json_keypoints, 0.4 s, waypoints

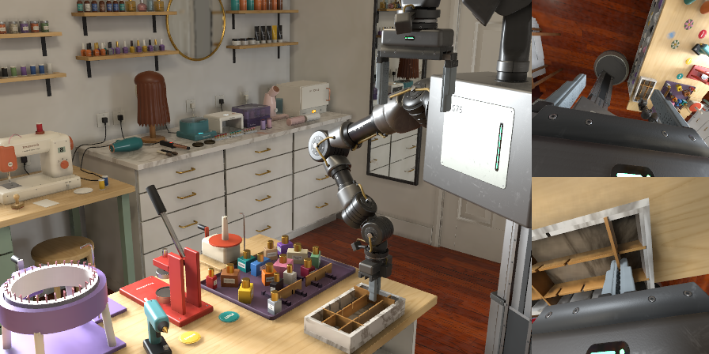R 148 -346 54, 0 0 -100, -89 -45 0, 3. L 400 149 724, 0 0 -100, 45 -89 0, 110. Base. Camera 981 989 881, -33 -90 -28, -94 35 -1
{"right": {"points": [147.8, -346.4, 173.7, 158.3, -340.8, 53.8, 137.6, -351.3, 53.7]}, "left": {"points": [400.4, 149.0, 844.2, 429.6, 91.3, 724.0, 370.6, 207.2, 724.4]}, "base": [0.0, 0.0, 0.000]}

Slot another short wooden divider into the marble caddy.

{"right": {"points": [147.7, -346.5, 164.2, 157.0, -341.6, 44.2, 139.0, -350.7, 44.2]}, "left": {"points": [400.6, 149.0, 844.1, 429.8, 91.4, 723.9, 370.8, 207.2, 724.3]}, "base": [0.1, 0.0, 0.000]}
